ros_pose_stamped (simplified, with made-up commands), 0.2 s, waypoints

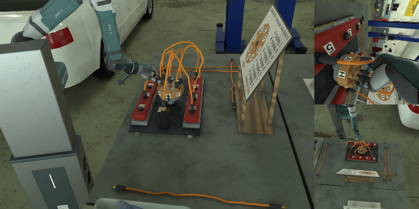R 192 -512 1007, -33 -72 -61, 88 -47 8, 3, tips 12 33 123, 17 57 125, 7 45 63. Base. Camera -1020 -424 1660, 84 -4 -55, -10 -99 -7
pose: {position: {x: 0.1924, y: -0.5116, z: 1.0068}, orientation: {x: 0.778, y: 0.445, z: -0.361, w: 0.257}}
gripper: {position: 0.0031}
thumb: {thumb_x: 0.0122, thumb_y: 0.0326, thumb_z: 0.1232}
index: {index_x: 0.0165, index_y: 0.0566, index_z: 0.1253}
middle: {middle_x: 0.0069, middle_y: 0.0448, middle_z: 0.0632}
base: {forward: 0.0000, left: 0.0000, turn_left: 0.000}

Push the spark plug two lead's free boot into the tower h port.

pose: {position: {x: 0.1930, y: -0.5134, z: 1.0051}, orientation: {x: 0.806, y: 0.417, z: -0.331, w: 0.258}}
gripper: {position: 0.0000}
thumb: {thumb_x: 0.0190, thumb_y: 0.0642, thumb_z: 0.1095}
index: {index_x: 0.0224, index_y: 0.0248, index_z: 0.1081}
middle: {middle_x: 0.0068, middle_y: 0.0448, middle_z: 0.0631}
base: {forward: -0.0001, left: 0.0000, turn_left: 0.000}
